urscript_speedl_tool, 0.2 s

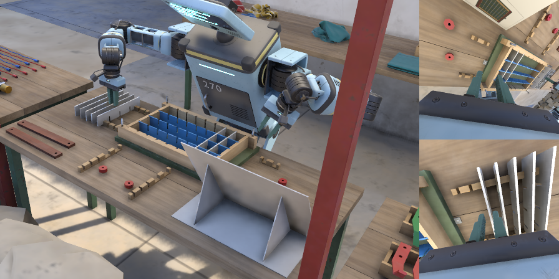R -368 891 1779, 0 100 0, -82 0 58, 18. L 231 752 1335, -35 90 25, -83 -43 35, 30. Base. Camera 960, 3 51 86, 100 -5 0

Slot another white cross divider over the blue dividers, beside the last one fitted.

speedl(in_tool([-0.001, -0.005, 0.018, 0.00, 0.00, 0.00]), a=5) # right
rq_move(213) # right
speedl(in_tool([0.000, 0.000, 0.000, 0.00, 0.00, 0.00]), a=5) # left
rq_move(185) # left
set_base([0.000, 0.000, 0.00])
